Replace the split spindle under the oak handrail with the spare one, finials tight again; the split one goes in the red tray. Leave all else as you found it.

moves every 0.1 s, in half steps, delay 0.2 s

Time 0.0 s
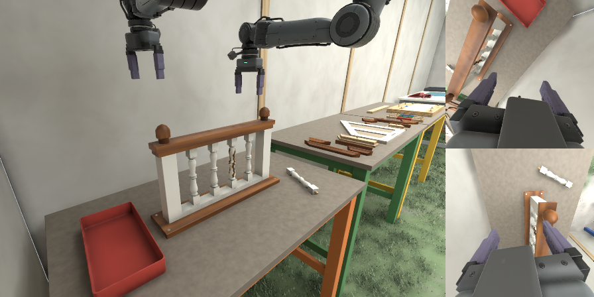C519 R527524474499600500574500433094e588476407 L441506430500600502409499541094e485464352

hold
B499495500
B496482500
B492467500
B489457500
B488455500
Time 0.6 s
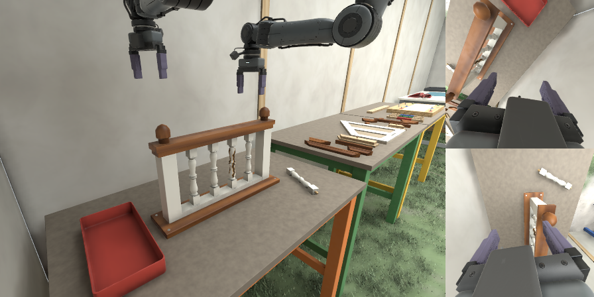C519 R531524476499600500574501433094e591476408 L445506432500600502409499541094e488464353

B489461500
B493473500
hold
hold
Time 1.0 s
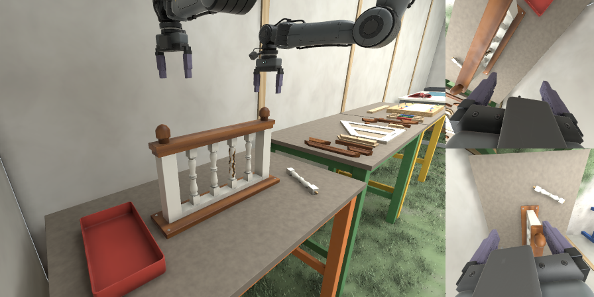C519 R549524484500600500574500433094e608476416 L463506441500600502409500541094e505464361

hold
hold
hold
hold
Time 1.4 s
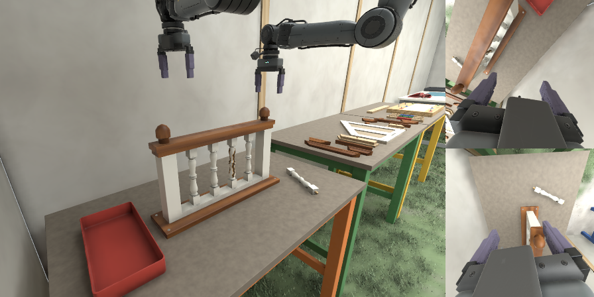C519 R550524484499600500574501433094e610476417 L463506441500600502409499541094e508464362

hold
L498498501
L495494503500504504500
L488486507501508511500
L481476510501512515500
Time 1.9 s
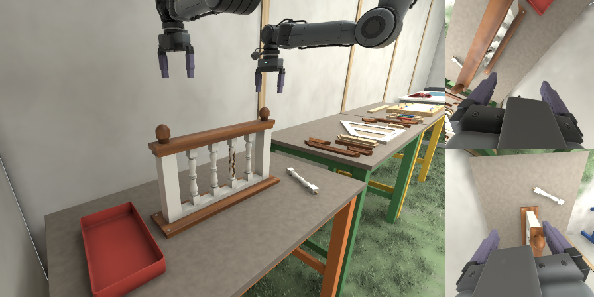C519 R550524484499600500574500433094e610476417 L463506441500600502409500541094e508463363

L472464515502516521500
L469454519502522526500
L467448519502528530500
L467442524502534538500
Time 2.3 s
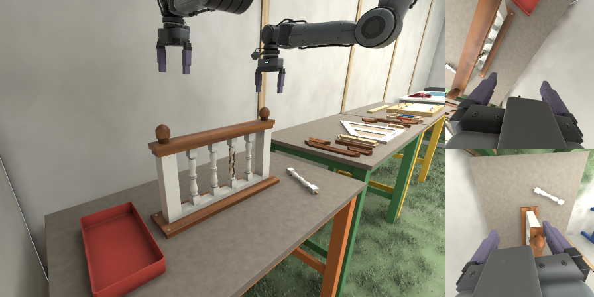C519 R550524484499600500574500433094e610476417 L459501443489599503413489549094e504463362

L473438526499538541500
L480436526497542542500
L490442523494546544500
L500448521490550546500
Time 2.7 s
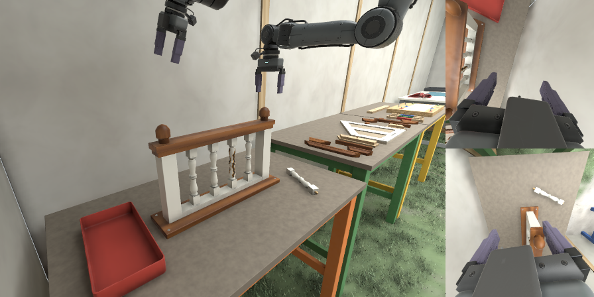C519 R550524484499600500574500433094e610476417 L452488448464593510434467568094e495460359

L508458519485558549500
L513464525476574553500
L520470537463596558500
L527480542450612560500e436446477
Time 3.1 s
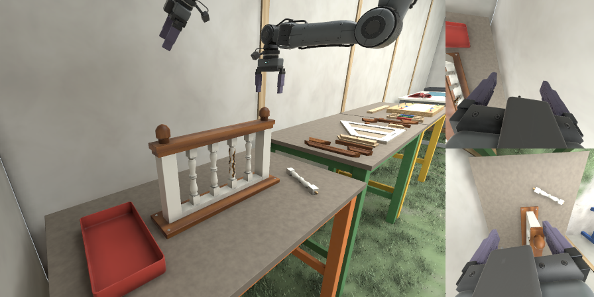C519 R550524484499600500574500433094e610476417 L452477453439576523480458588094e483455353

L530494536443614559500e441442479
L529510521441610556500
L530524505438606553500
L526536484437602551500
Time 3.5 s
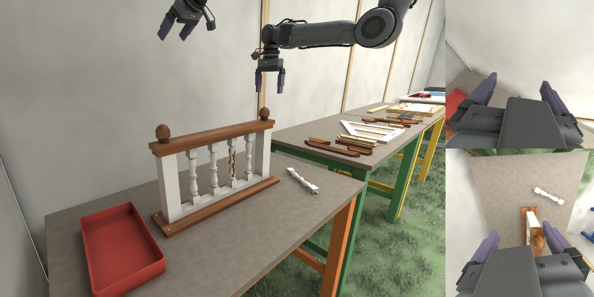C519 R550524484499600500574501433094e610476417 L457472461438560550562500578094e469443347

L522548464437598547500
L514556441436594542500
L507558424438590537500e469450471
L501558407439586530500e469444471
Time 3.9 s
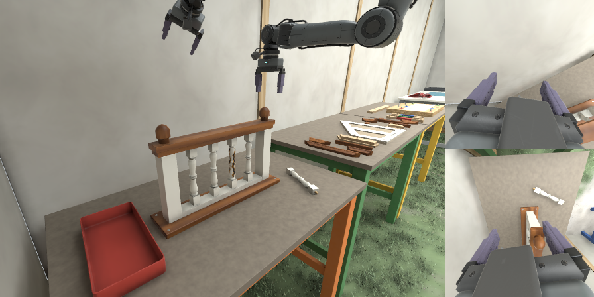C519 R550524484499600500574500433094e610476417 L463480458458567561585552501094e460431342

L494554395442580524500e475448470
L492548387446574517500e480454470
L491540385449566511500e482460471
L490530386453560505500e486464473
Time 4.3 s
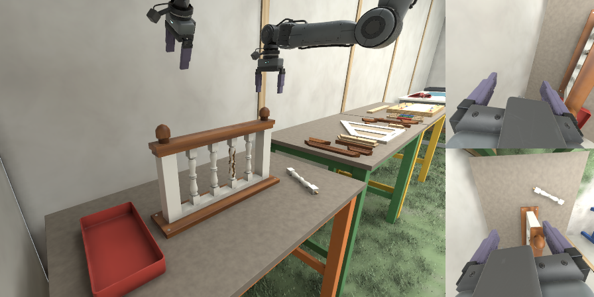C519 R550524484499600500574500433094e610476417 L463493438477585548547553429094e453420335

L491522389459554499500e489464474
L492516398464546496500e491470475
L495510408469538496500e494478480
L498504422474530493500e495482482
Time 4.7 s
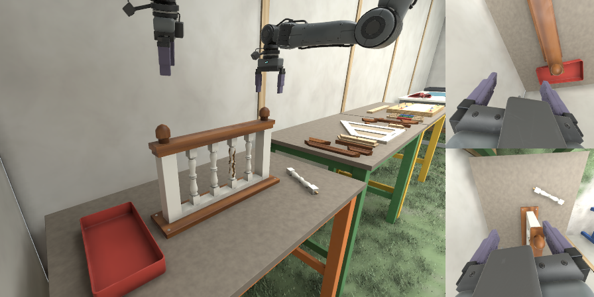C519 R550524484499600500574500433094e610476417 L461500412490597523504524403094e450412328

L498502436480524492500e496484484
L499500451486518494500
L500498466488512495500
L500500482494508497500
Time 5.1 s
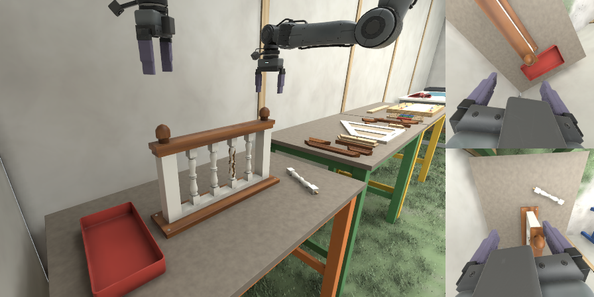C519 R550524484499600500574500433094e610476417 L460502394498600505480505402094e449408323

hold
hold
L500500500
hold
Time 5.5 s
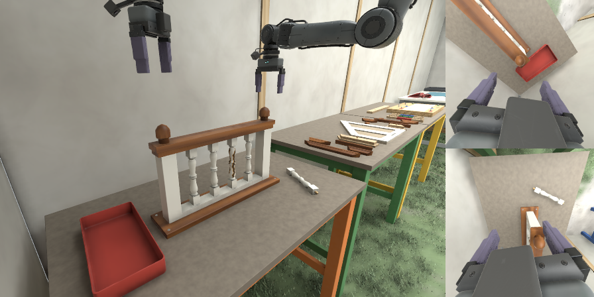C519 R550524484499600500574500433094e610476417 L460502389500600500474500404094e449407322

hold
R496498502502498499500
R488492504504490500500
R477486508509482500500
R465480511512474498500
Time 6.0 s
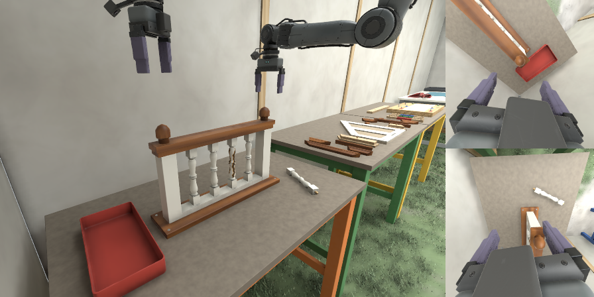C519 R549523485500600501575501434094e611476417 L460502389500600500474500404094e449407322

R456476514517466498500
R447470515520458496500
R439468509524450494500
R434464508528442492500
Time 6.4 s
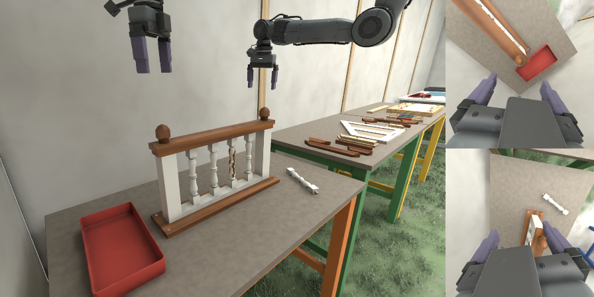C519 R541519487500599512588506453094e610475421 L460502389500600500474500403094e449407322

R434466503528436490500
R434470499530432484500
R435476493531428481500
R437480488533426481500
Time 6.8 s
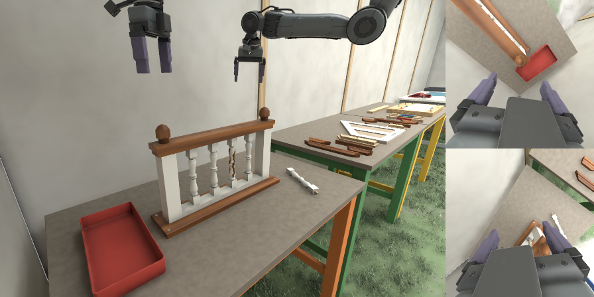C519 R526511488497595532600504498094e609471430 L460502389500600500474500403094e449407322

R431476484534428487500e497464558
R419466479531434499500e492454567
R415460468523440510500e492444570
R426468449513444516500e494438571
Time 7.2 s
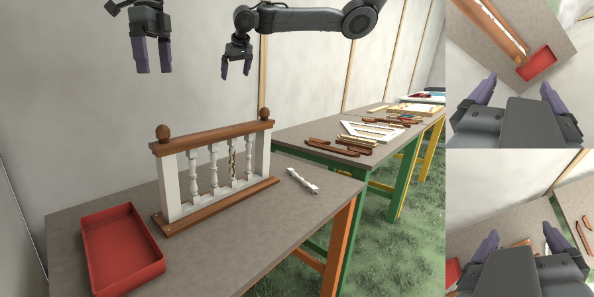C519 R511506485485585551586486549094e608464443 L460502389500600500474500403094e449407322

R455488440501448511500e498432569
R496512441492454497500e500428565
R538532453485464485500e505424561
R577544466480474474500e509424556
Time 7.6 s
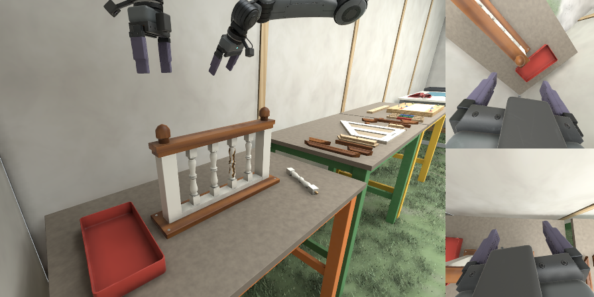C519 R499502474458578546560485579094e607451458 L460502389500600500474500403094e449407322

R601540476477484469500e508424550
R600522479474494468500e504424543
R585502473472500472500e494426532
R566486467472504476500e491432525
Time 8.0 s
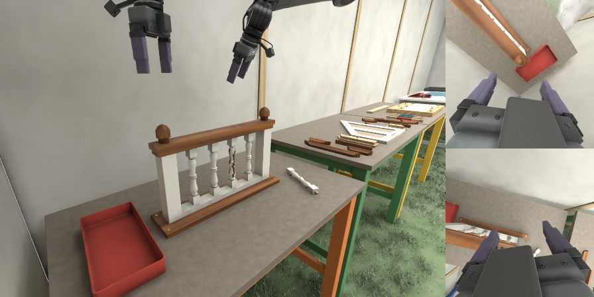C519 R516510468468591528542487590094e609434470 L460502389500600500474500404094e449407322

R553478463475506479500e487440518 L500500500
R548474466478508480500e487446514
R543474470481508481500e488450511
R540476477484508483500e490458507
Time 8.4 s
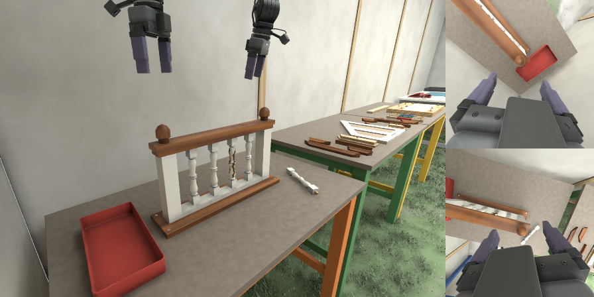C519 R531507461485598511543497590094e608420476 L460502389500600500474500404094e449407322

R532480483488508486500e491466505
R525484487492508489500e495478503
R516490492495504491500e494486501
R509494495e496492500
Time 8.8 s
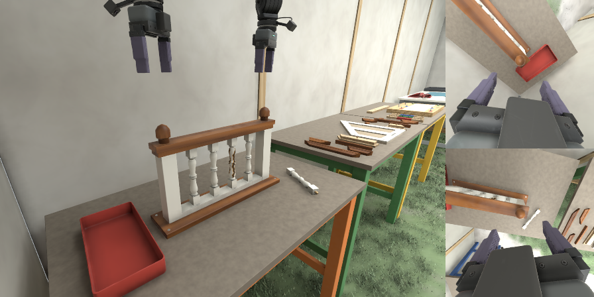C519 R540503457497600502549500587094e607410478 L460502389500600500474500403094e449407322

R502498499e498494501
hold
hold
hold
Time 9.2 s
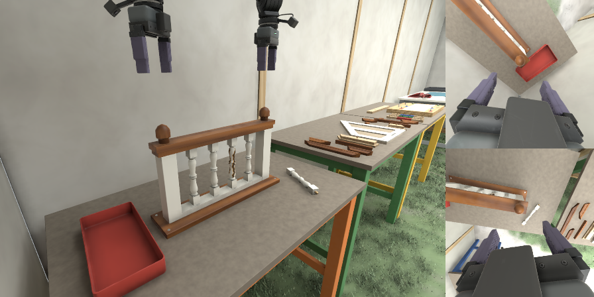C519 R541502456500600500549500587094e606408479 L460502389500600500474500404094e449407322

hold
R500500500500502500500
R500508500 L500508500
R500522500e502524499 L500522500e500518504
R500538500e500540500 L500538500e500534504
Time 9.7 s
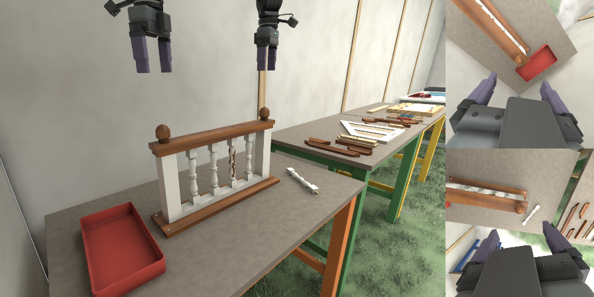C519 R541502456500600500550500587094e606408479 L460502389500600500474500403094e449407322

R502550499e500548500 L502548499e499546503
R500550500e500548500 L500552500e501548502
R500546500e500546500 L500548500e501546502
R500544500e500544500 L500544500e501544502
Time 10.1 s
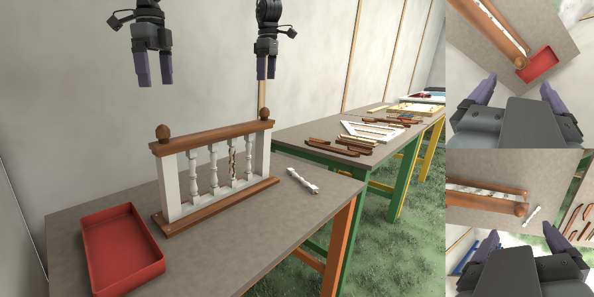C519 R541511456500600500550500587094e606416478 L460511389500600500474500403094e449414323

R498542501e500542500 L500540500e501542502
R500538500e500538500 L500538500e500540500
R500530500e501534502 L500530500e500536500
R500516500e501524502 L500516500e499524498
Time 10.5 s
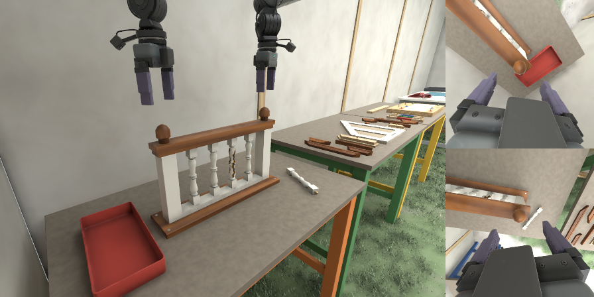C519 R541521456500600500550500586094e606426478 L460521389500600500474500404094e449423323

L500504500
hold
hold
hold
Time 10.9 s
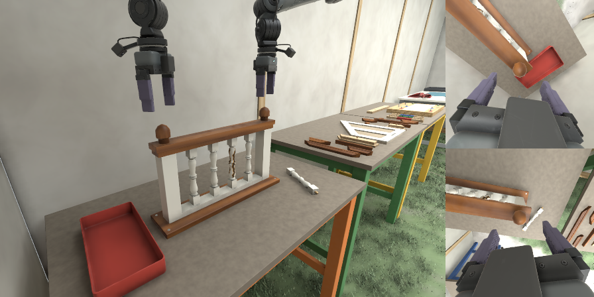C519 R541524456500600500550500587094e606431479 L460524389500600500474500404094e449429322

R500504500500500500474 L500502500498502501474
R500514500500502500500e493494499 L500502500500516500500
R499526498500506500500e490494498 L500504500500536500500
R499532498500506500500e492502497 L500506500500560500500
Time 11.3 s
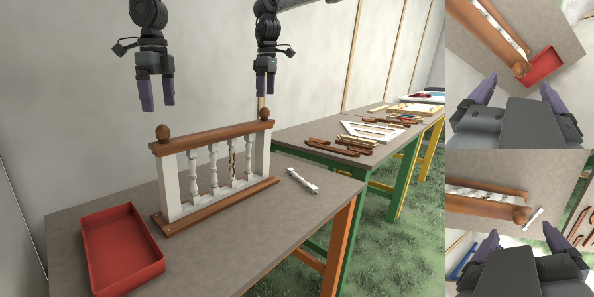C519 R541524456500600500550500586094e606431479 L460524389500600500472500404094e449429323

R500530500500506500500 L500508500500580500500
R500518500 L500510500500588500500
L500510500500590500500
R500502500 L500510500500592500500
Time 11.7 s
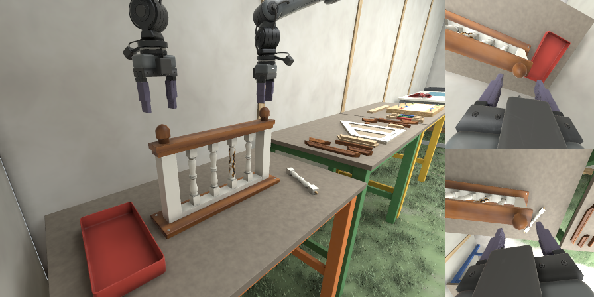C519 R541531456500600500554500584068e604431478 L460525389500600500429500429068e448428323

L500508500500592500500e499488507
L500510500500592500500
L500508500500592500500
L502510499500592500500
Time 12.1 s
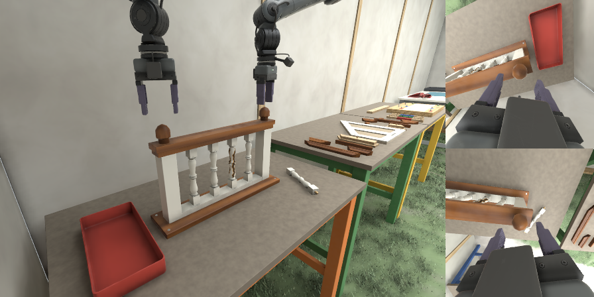C519 R541531456500600500554500584068e604432478 L460527389500600500400500491068e448427325

L500510500500592500500
L498510501500590500500
L500508500500586500500e499488507
L500506500500570500500e499486507
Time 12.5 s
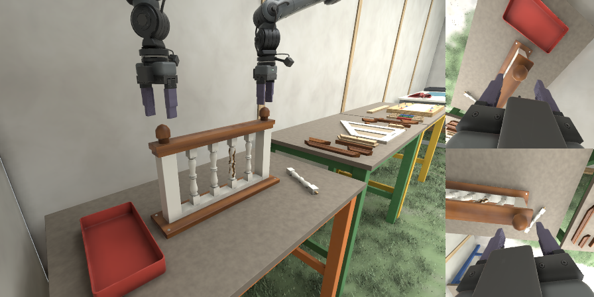C519 R541531456500600500554500584068e604432478 L460530389500600500418500557068e448425326

L500504500500548500500
L500502500500524500500
hold
hold
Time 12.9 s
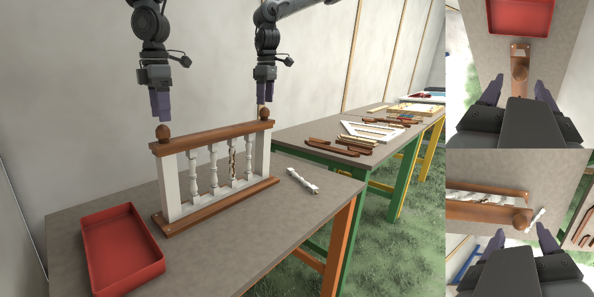C519 R541531456500600500554500584068e604432478 L460531389499600500452500588068e448423328

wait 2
R500516500 L500518500
R500534500 L500536500
R502550499 L499550498
R500556500 L500554500
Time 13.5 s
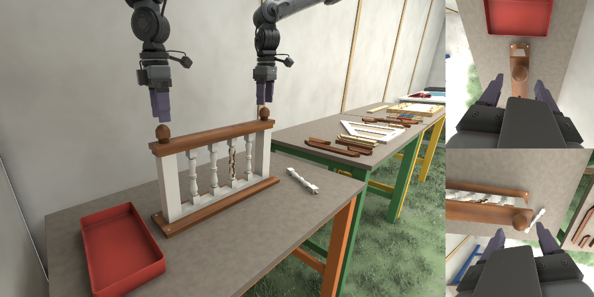C519 R541532456500600500554500584068e604432478 L460532390500600500452500588068e448424328

R500552500 L500552500
R500540500 L500542500
R500522500 L500522500500500500500
hold
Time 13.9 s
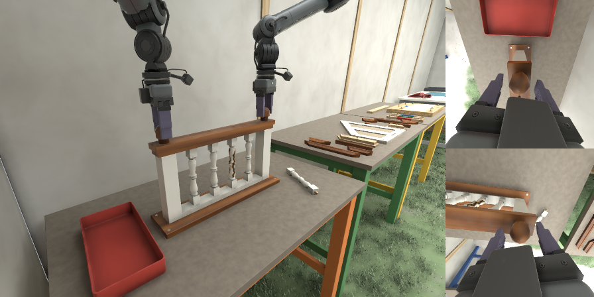C519 R541544456500600500554500584068e602439476 L460543389500600500453500588068e450430331

hold
R500498500500500500460 L500500500500500500460
R500500500500500500460 L500500500500500500460
R500500500500500500460 L500500500500500500460
hold
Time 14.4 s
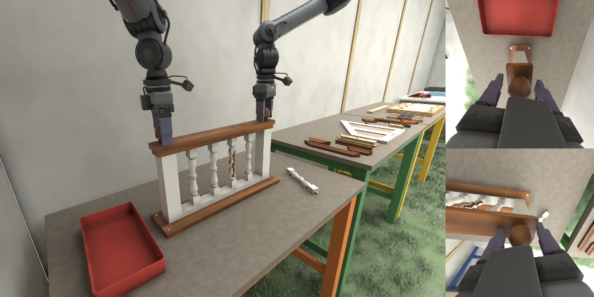C519 R541546456500600500554500584068e602441475 L460546389500600500453500588068e450432332

hold
R500500500500500500460 L500500500500500500460
R498500501500500500460 L500500500500500500460
R498500501500500500490
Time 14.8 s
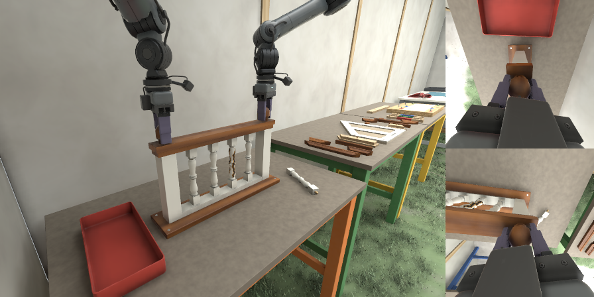C519 R541546456500600500554500584041e602441475 L460546389500600500453500588041e450432332

R498500501500500500490
R498500501500500500490
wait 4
R497500499500456500500e492482502 L500500500500454500500
R497500499498410501500 L500500500500408500500
R497500499500390500500 L500500500500392500500
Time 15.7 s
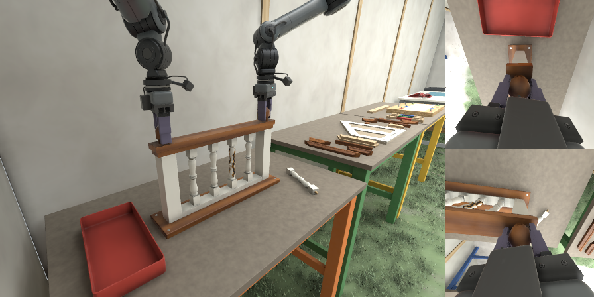C519 R541546456500600500551500586041e602441475 L460546389500600500449500586041e450432332

R497500499498390501500e482470500 L500500500500392500500
R497500499498390501500 L500500500500392500500
R499500498498390501500e479464500 L500500500501392502500
R499500498498390501500 L500500500501392502500e503514492
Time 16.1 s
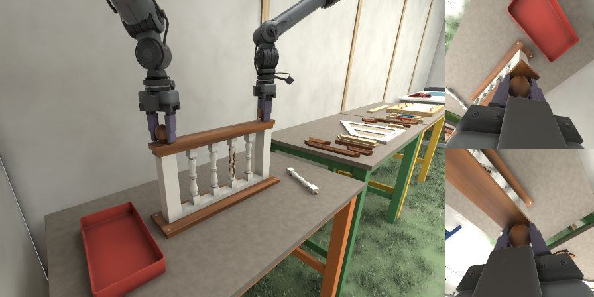C519 R541546456500600500473500596041e599435475 L460546390500600500403500522041e450436329

R499498498500390500500e493486499 L500500500501390502500
R499498498500390500500e503502501 L500500500501390502500
R499498498500390500500e500500500 L500500500501392502500
R499498498500390500500e500498500 L500500500499392503500
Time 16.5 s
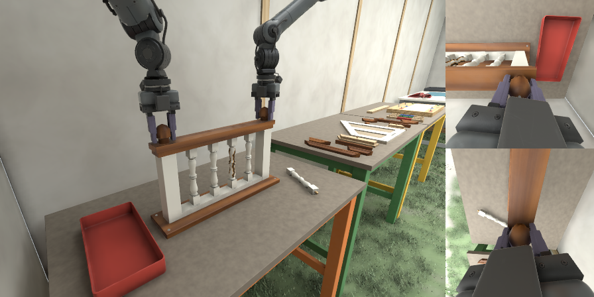C519 R541546456500600500411500545041e595429475 L460546390500600500418500443041e451439327

R499498498500392500500e503502501 L500500500499390503500
R499498498500392500500e500500500 L500500500498392501500
R501498497500392500500e500500500 L500500500500392500500
R501498497500392500500e500498500 L500500500498392501500
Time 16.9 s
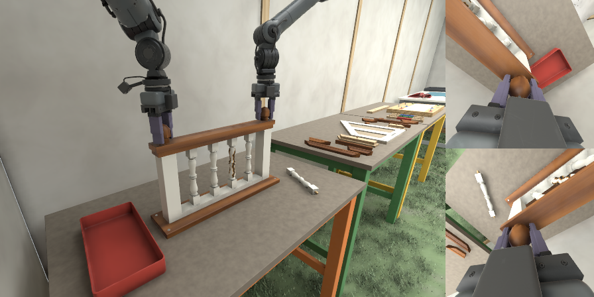C519 R541546456500600500406500465041e595430475 L460546389500600500486500401041e452443325

R501498497500390500500e500498500 L500500500498392501500
R501498497500390500500e500500500 L501500502500390500500
R501498497500390500500e497498499 L501500502500390500500
R502498499500392500500e500500500 L501500502500392500500
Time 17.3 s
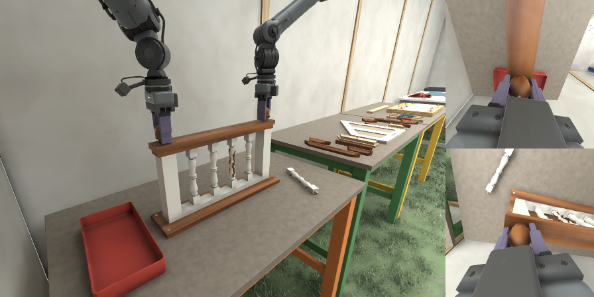C519 R541546456500600500462500407041e595429475 L460546389500600500563500422041e453446323

R502498499500392500500e503504501 L501500502500392500500
R502498499500390500500e498496501 L501500502500390500500
R502498499500390500500e501496502 L501500502500390500500
R500498500500390500500e500498500 L501498502500390500500
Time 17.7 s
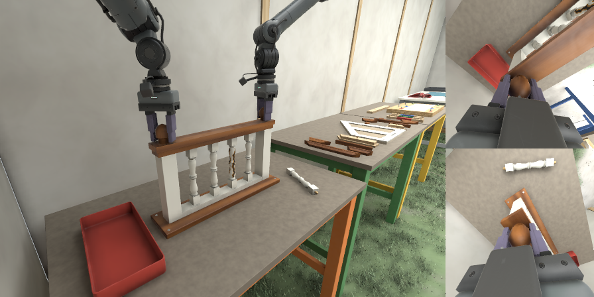C519 R541546456500600500542500409041e595429475 L460546389500600500600500493041e454449322

R500498500500400500510e503498501 L500498500500400500510
R500498500500438500500 L498500501500438500500
R500498500500478500500 L498500501500478500500
hold
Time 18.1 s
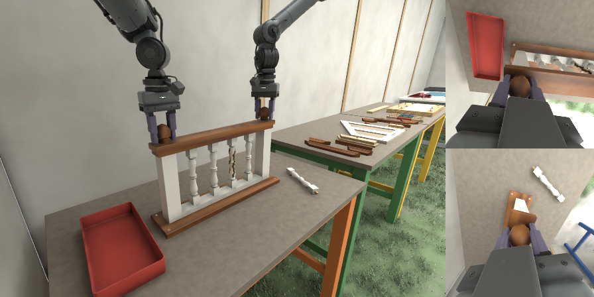C519 R541546456500600500593500463041e595429475 L460546389500600500577500563041e455453321

R501500502500508500500 L502500499498508501500
R501502502500546500500 L502500499498546501500
R500502500500586500500 L500500500500586500500
R499500498500604500500 L500500500500604500500
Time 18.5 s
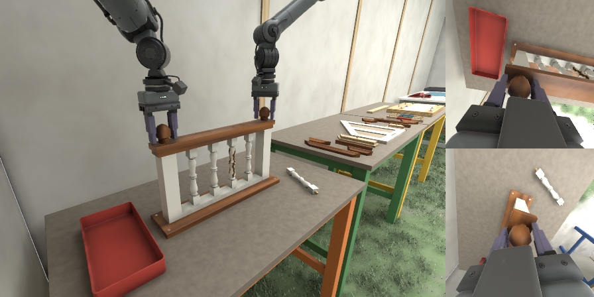C519 R541546456500600500592500460051e595429475 L460546389500600499579501561051e456453321

R500500500500608500500 L499500498499608498500e492480506
R501500502500610500500 L500500500499610498500
R500500500500610500500 L498498501500608500500
R500500500500608500500 L502500499500608500500
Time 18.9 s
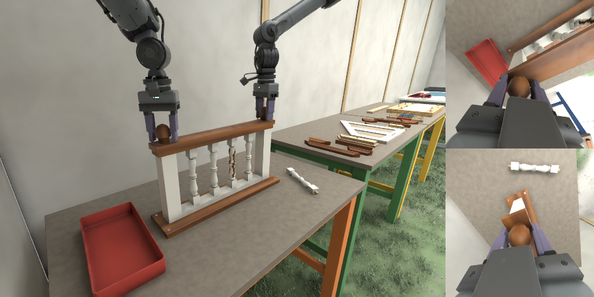C519 R541546456500600500537500407051e599435476 L460546390500600500599500488051e454450322

R500500500500608500500 L500500500500610500500
R500500500500608500500 L500500500500610500500
R500500500499608498500 L500500500500608500500e493480508
R500500500499608498500 L500500500500608500500
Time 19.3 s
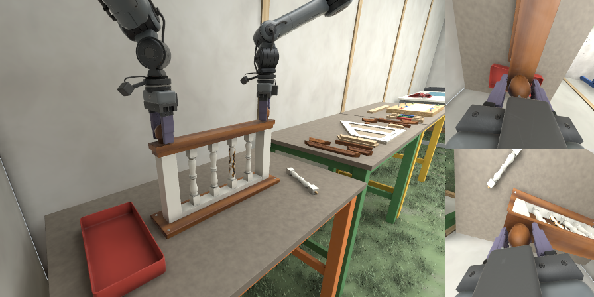C519 R541546456499600500457500410051e603442475 L460546389500600500558500419051e453447323

R500500500500610500500 L498498501500608500500
R500502500502608499500 L500500500499608498500
R500500500500608500500e505518493 L502500499499608498500
R499500498500610500500 L500500500500610500500
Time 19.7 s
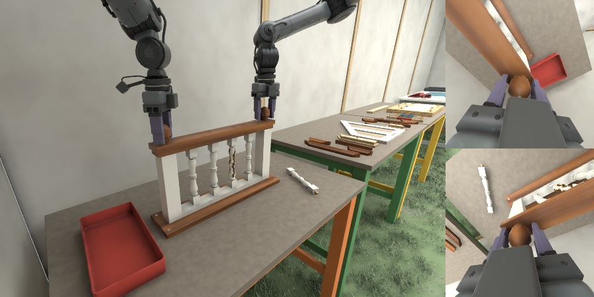C519 R541546456500600500404500471051e606448474 L460546390500600500480500402051e452443325

R500500500500608500500e502504499 L501500502500610500500
R502502499500608500500e498498501 L500500500500608500500
R499498503500608500500e496494502 L498500501500608500500
R500500500500608500500 L500500500500608500500
